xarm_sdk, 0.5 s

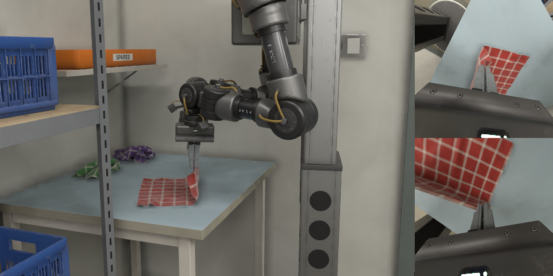R 322 -110 902, 10 5 -99, 77 -64 4, 2. L 252 141 903, 6 -6 -100, 96 27 4, 2. Base. Camera -79 1489 1236, 21 -96 -18, -98 -21 -1
right.set_servo_cartesian([321.7, -110.0, 901.7, 177.7, -6.0, 50.4])
right.set_gripper_position(17)
left.set_servo_cartesian([252.2, 140.6, 902.8, 177.6, 4.5, 105.7])
left.set_gripper_position(14)
base.move(0.0, 0.0, 0.0)

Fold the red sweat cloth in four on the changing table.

right.set_servo_cartesian([379.5, -90.2, 876.6, 179.6, -1.8, 38.3])
right.set_gripper_position(23)
left.set_servo_cartesian([310.4, 162.0, 877.2, 182.1, -1.4, 105.9])
left.set_gripper_position(22)
